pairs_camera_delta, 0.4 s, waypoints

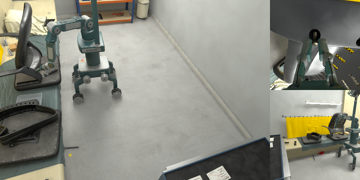R -1005 -199 1821, -90 31 29, -35 -13 -93, 10. Base. Camera 1569, 9 -65 -75

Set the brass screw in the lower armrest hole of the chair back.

position x=-4 y=+3 z=+2 grip=-3
